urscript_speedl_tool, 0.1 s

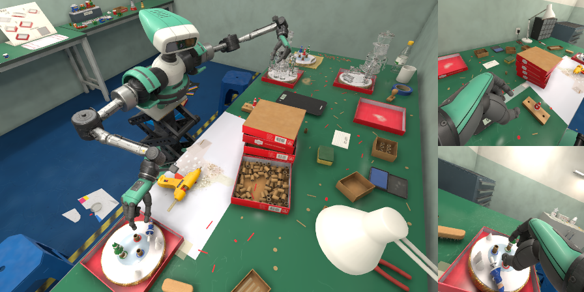R -268 687 359, 2 85 -53, -52 -44 -73, 17, tips 15 25 125, 15 71 126, 6 43 74, -10 40 67, -21 39 60. L 311 548 1266, -53 74 -41, -61 1 79, 16, tips 15 -25 124, 15 -68 126, 7 -43 74, -10 -40 66, -21 -39 60. Base. Camera 809, -1 70 72, 100 2 0

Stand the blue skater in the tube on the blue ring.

speedl(in_tool([-0.014, -0.025, 0.000, -0.04, 0.08, 0.66]), a=5) # right
rq_move(208) # right
set_thumb([0.000, 0.000, 0.000]) # right
set_index([0.000, 0.000, 0.000]) # right
set_middle([0.000, 0.000, 0.000]) # right
set_ring([0.000, 0.000, 0.000]) # right
set_little([0.000, 0.000, 0.000]) # right
speedl(in_tool([0.000, 0.000, 0.000, 0.00, 0.00, 0.00]), a=5) # left
rq_move(212) # left
set_thumb([0.000, 0.000, 0.000]) # left
set_index([0.000, 0.000, 0.000]) # left
set_middle([0.000, 0.000, 0.000]) # left
set_ring([0.000, 0.000, 0.000]) # left
set_little([0.000, 0.000, 0.000]) # left
set_base([0.000, 0.000, 0.00])
